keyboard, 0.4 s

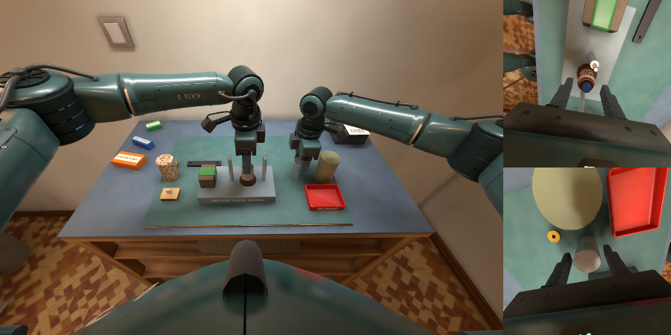R 152 429 421, 0 100 0, 1 0 -100, 59. L -13 369 374, 0 100 0, -1 0 100, 51. Base. Head -1 46. Camera 495, 0 72 69, 100 0 0

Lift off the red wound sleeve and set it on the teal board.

L> f26
